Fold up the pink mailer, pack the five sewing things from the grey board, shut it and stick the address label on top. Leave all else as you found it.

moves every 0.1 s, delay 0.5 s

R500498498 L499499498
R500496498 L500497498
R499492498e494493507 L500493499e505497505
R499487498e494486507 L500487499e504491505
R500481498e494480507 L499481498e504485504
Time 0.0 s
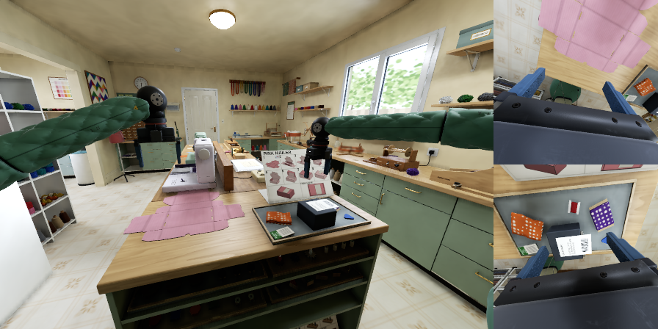C516 R578566433500600500591500541110e650509327 L420543395500600500591500541110e351540303 E476515

R500478498e494478507 L499478497e504482504
R499473498e493476507 L499474498e505479505
R499470499e493473506 L500470499e506476505
R500472498e493474506 L500472499e506478505
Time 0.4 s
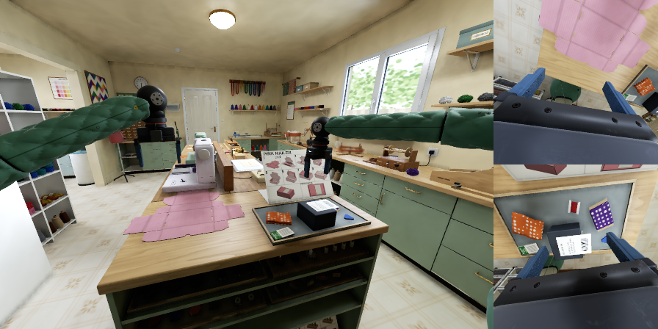C516 R578566432500600500591500541110e650510327 L420543395500600500591500541110e351540303 E476515

R500476498e494476507 L500477498e505481505
R500476498e494477507 L499478498e504481504
R499477499e494477507 L499478499e504481504
R499476499e493476507 L499476498e505480505
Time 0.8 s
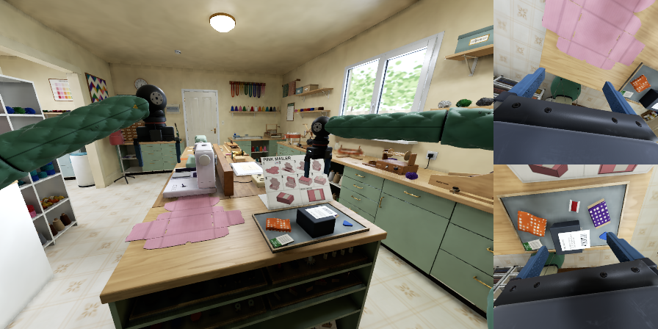C516 R578565432500600500591500541110e650508327 L420541395500600500591500541110e352539303 E476515

R500478498e494478507 L500479498e504482505
R500476498e494476507 L500477498e504481505
R500476498e494476507 L499476498e505480505
R500475498e493475507 L499476498e505480505
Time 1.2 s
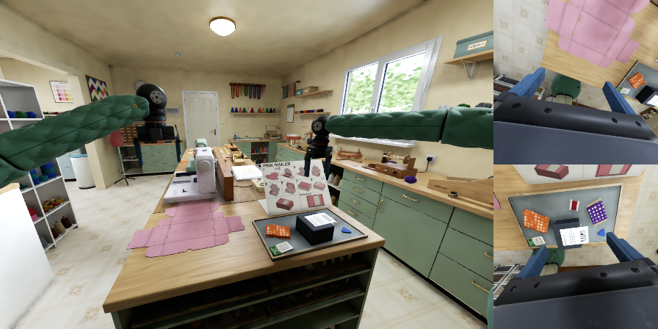C516 R578564432500600500591500541110e650509327 L420541395500600500591500541110e352540303 E476515

R499476498e493476507 L499477498e505480505
R499478498e493477507 L500479498e505482505
R500479498e494478507 L499479498e505483505
R500477498e494477507 L500478499e505482505
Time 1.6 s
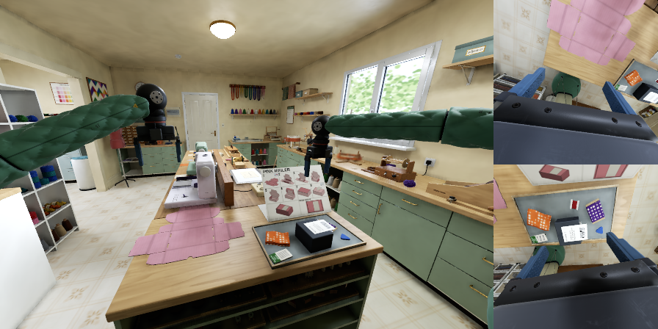C516 R578565432500600500591500541110e650508326 L420541395500600500591500541110e352539303 E476515

R500476498e493476508 L500476499e505480505
R499476498e493476508 L500476498e505480505
R499479498e493477508 L499479497e504482504
R499484498e494479508 L499485498e503485504
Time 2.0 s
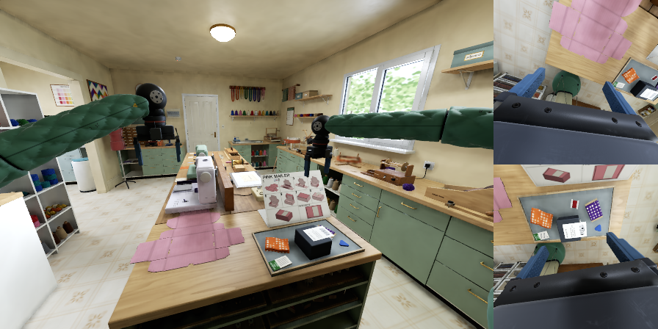C516 R578565432500600500591500541110e650509326 L420541395500600500591500541110e352540302 E476515

R500489498e494486508 L499491498
hold
R500498498
L500497499
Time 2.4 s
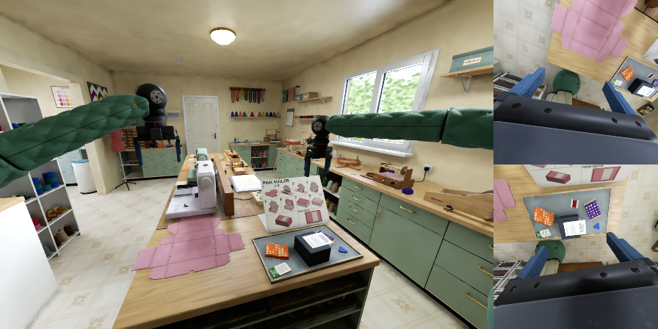C516 R578565432500600500591500541110e650510326 L420541395500600500591500541110e352540302 E476515

hold
hold
B499502497
B496509486
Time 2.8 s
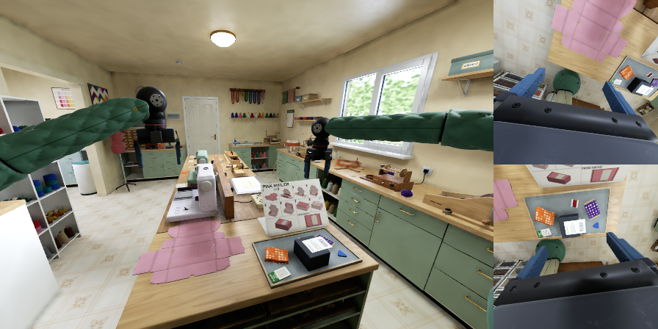C516 R578567432500600500591500541110e651509327 L420543395500600500591500541110e351540302 E476515

B493520469
B491527457
B490528456
B492520469
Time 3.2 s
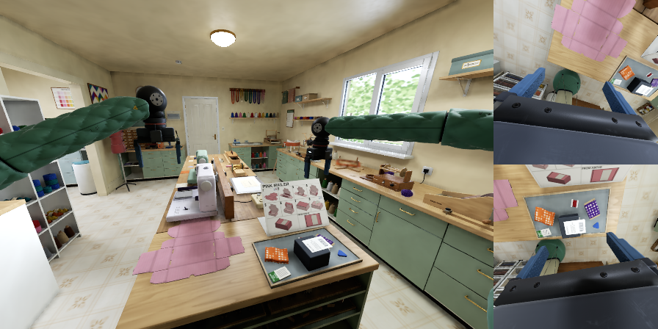C516 R578566432500600500591500541110e651509326 L420543395500600500591500541110e351540302 E476515

hold
hold
hold
hold
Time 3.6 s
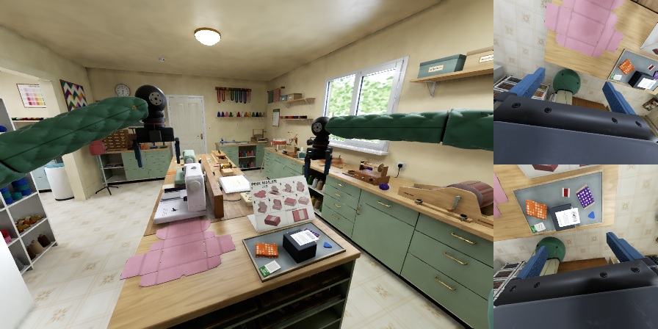C516 R578566431500600500591500541110e650509328 L420543394500600500591500541110e350539299 E476515

hold
hold
hold
hold
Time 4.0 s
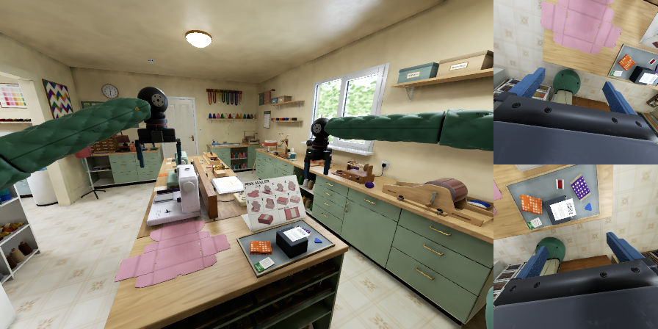C515 R579567433500600500591500541110e651509328 L421543397500600500591500541110e352540304 E476515

hold
hold
L500499499
E506512
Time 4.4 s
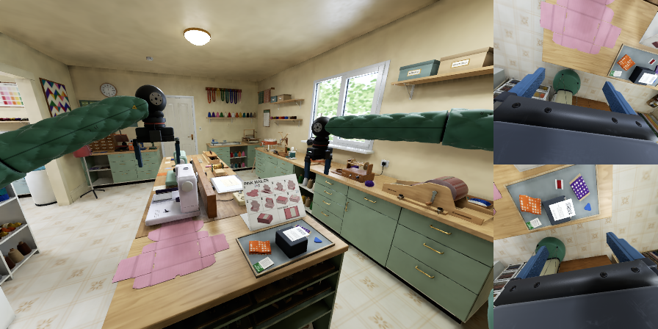C516 R578566432500600500591500541110e651509326 L420542395500600500591500541110e351539302 E476515

E517536
E531564
E537579
E534571
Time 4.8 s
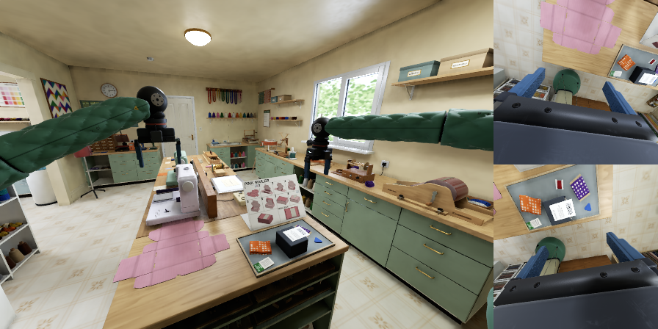C516 R579567432500600500591500541110e651509326 L420543395500600500591500541110e351540302 E476515

E522547
hold
hold
hold
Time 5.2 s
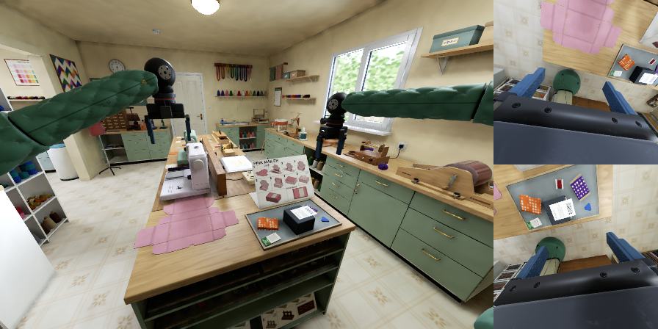C525 R594563425500600500594500534110e658506314 L433539400500600500594500534110e357536313 E480524

hold
hold
hold
R503516482 L497504500499496493500e496498497
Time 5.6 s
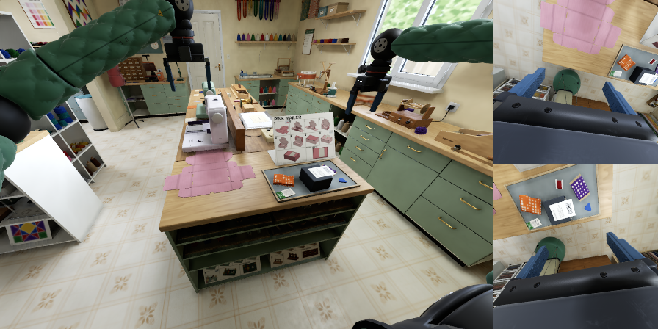C537 R612559416500600500597500525110e665501299 L450535406500600500597500525110e366532326 E486536

R506535466 L493510502498491486500e483498488
R509544458 L489516503496484477500e473512484
R508539460 L488519504495481472492e472532487
R505531469 L487518505494483476500
R504522478 L490514504495487482500
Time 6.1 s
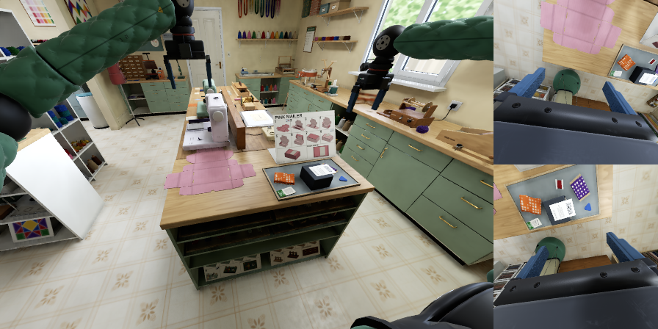C537 R612558416500600500597500525110e665501299 L450535406500600500597500525110e366532327 E486536

R505516483 L494510503495489486500
R505516482e506523496 L495509502495490487500
R505515481e503506493 L495508501495491487494
R504516480e500486490 L494508501494490486500
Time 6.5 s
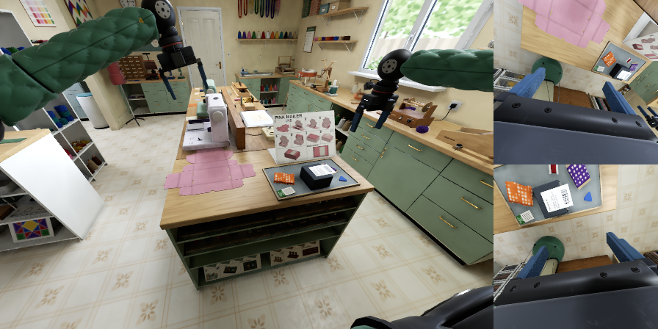C537 R615575402500600500597500525110e677520290 L447541409528596498587475544110e354536320 E486536

R503518478e498474488 L491511501492487484500
R502522477e498478489 L490513502491486483500
R501523479 L490515504490484481495
R497523482500501500500 L490518506486480476500
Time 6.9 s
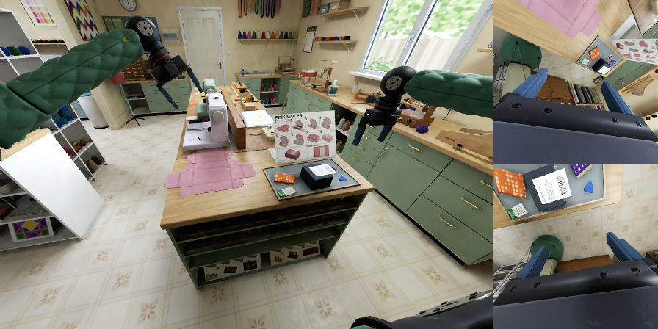C537 R617584394500600500597500525110e683537285 L444547410550587498570461560102e348547316 E486536

R493522486 L489523507481477472494
R488519492 L487524507477476470500
R484514498 L486523507477477471495e488546476
R484508502 L489516504483484479500e492530482
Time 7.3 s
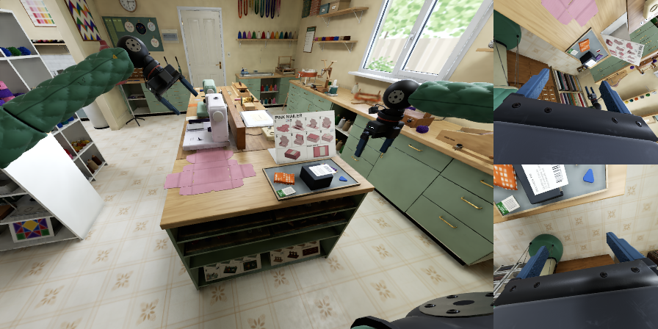C537 R619592386500600500597500525110e683525277 L441552412568573500549455575096e342558311 E486536

R486504503 L494510501488490486500e498521491
R487502504 L496506501491492490500
R487502503 L497506501492493491500
R487502503e503561520 L495506501492493491500
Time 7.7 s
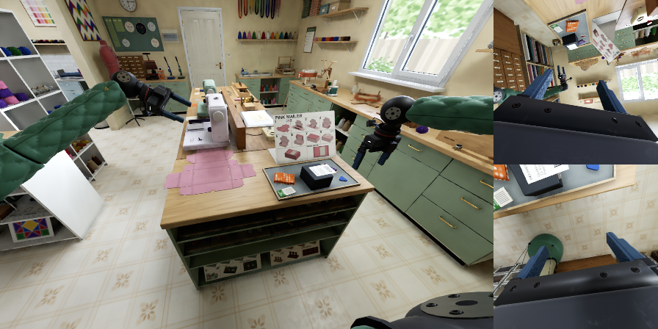C537 R616602381500600500597500524110e683524275 L437561415589544510505468595085e335578302 E486536

R487502503e502579521 L494506501492493491494
R487502504e497597524 L494507501492493491500
R485503506e490609528 L495507501491493491500
R484503507e483594531 L496507501491494491500
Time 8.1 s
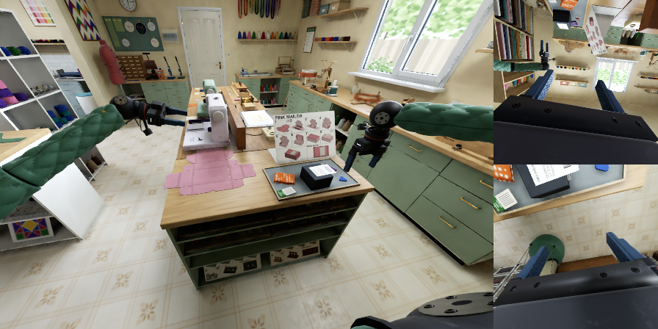C537 R610606383500600500597500524110e684533281 L434567417595525520482490598080e332587294 E486536

R482502508e480570531 L496507501491494491500
R481500508e479552531 L495507501491493490500
R481500507e479543529 L493507501491493490500
R476501511e473546534 L492510502486490487495
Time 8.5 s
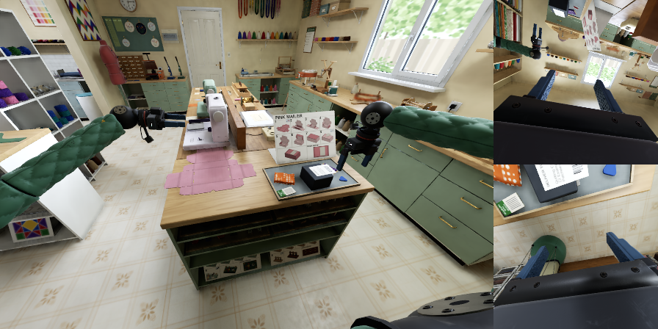C537 R604607386500600500597500524110e684565290 L432570419595514529470507595074e330593289 E486536

R464504519e462552546 L490516504479486480500
R452507525 L488522506473482475494
R448506528 L487525507470482473500
R447505528e451529552 L486523507470482473494
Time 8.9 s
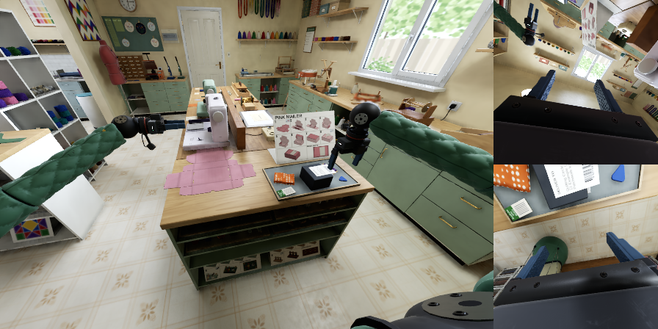C537 R597608390500600500597500524110e679582297 L430574419593507535464522591074e329596286 E486536

R447506528500501500500e454517548 L486524506470482473500
R450505526e457510543 L486522505471482474495
R450506526e462498541 L487522505471482475500
R451506526e470481539 L487523506472482476494
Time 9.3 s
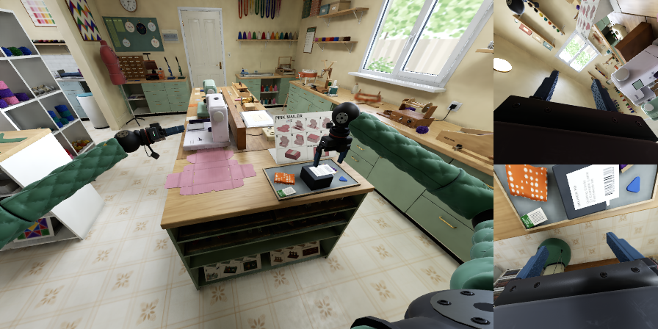C537 R580611399500600500597500524110e661604319 L426582422583494555459562567063e326603277 E486536

R450506528e473468539 L487523507471482477500
R449506528e471463539 L487524507471482477495
R449506528e468462538 L486523507471481478500
R450506528e461474536 L486524507471480478494
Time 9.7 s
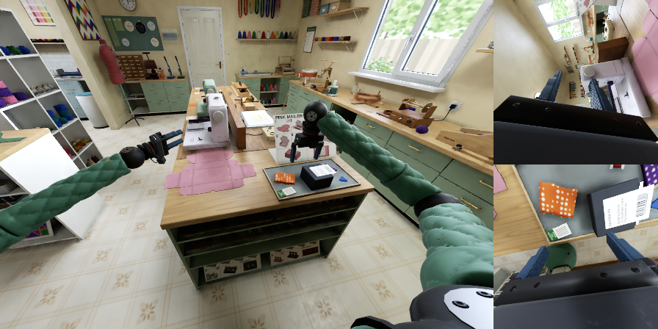C537 R561614410500600499597500523110e648608332 L422592425566493575476593529053e323601273 E486536

R450506528501501501500e453492533 L486523507472479479500
R449507528 L488525507472479481495
R448508528 L488524507471478481500
R452509529 L487523507472477482494
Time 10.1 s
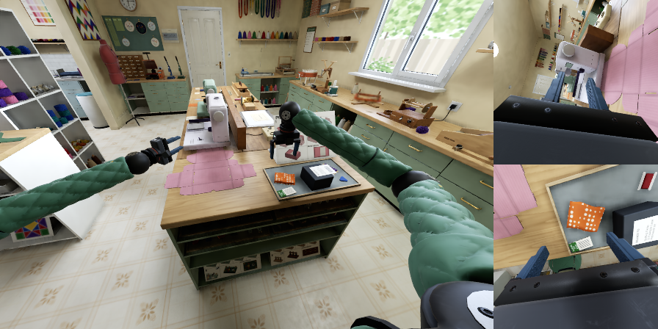C537 R540617422501600499597499523110e636597348 L416602428544509589510598486042e320588274 E486536

R457515530 L488523506472476484500
R464519530501500500481 L488523507471474485495
R477520525 L488523507471474486500
R487520522501501501460 L488523507470472487494
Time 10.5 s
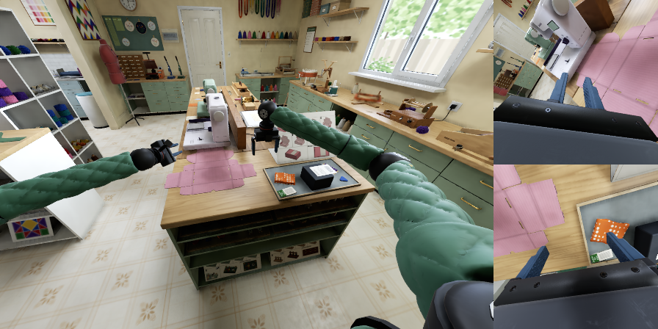C537 R518619434501600499597499522110e619590362 L411613432523536590547577457031e322578281 E486536

R493521519501501501473e476505505 L489523506469470488500
R497521517501500501471 L489523506469469489496
R498519516 L488524507468467490500
R498519516500500500460 L489522507469468491491e550508547
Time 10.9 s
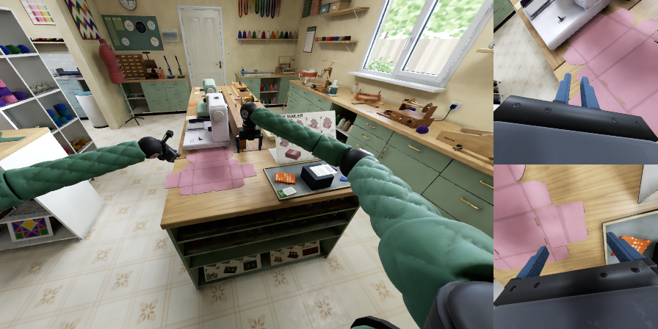C537 R498626447501600499597499522107e595592371 L404625435505570571582538457020e330572294 E486536

R497518516500500500460 L492517505475474493500
R497515512501500500475 L494510502483482496500
R500507506 L497504499491491499500
R500500500
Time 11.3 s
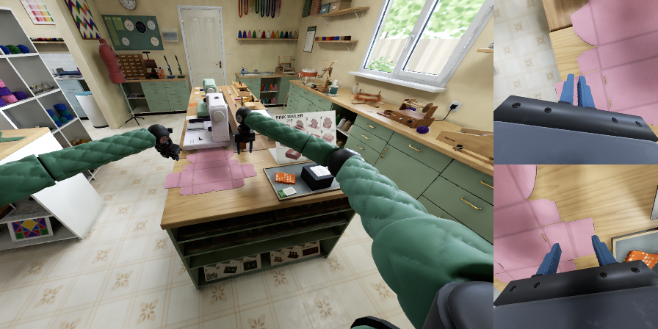C537 R494635456501600500598500522045e588594372 L399636438497594534599507488009e343573309 E486536

hold
L499499499
hold
hold
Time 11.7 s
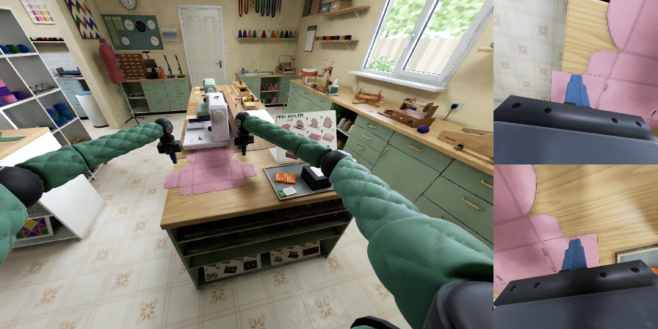C537 R493643461501600500598499522000e584595372 L396643440500600501598499521000e355574318 E486536

hold
L499498499
hold
hold
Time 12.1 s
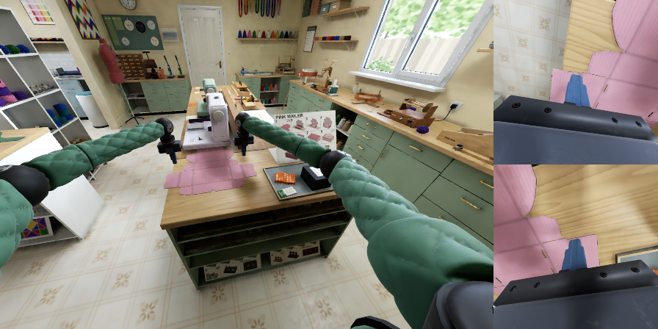C537 R493643462501600500598499522000e584595372 L395642440500600500598500521000e355574319 E486536

hold
R499510499 L500511498
R498522499 L499523498500499500500
R498529499 L499529498
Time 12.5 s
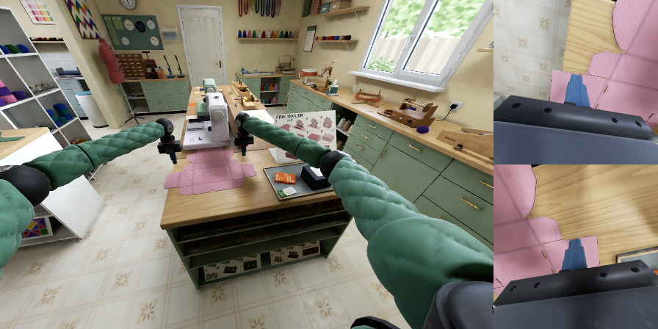C537 R493643462501600500598499522000e584595372 L395643440500600500598500521000e355574319 E486536

R499527499500500501500 L500527499e514517506
R500520499 L500520498e513514506
R501511498 L500511498e513510508
R501504495 L501504495
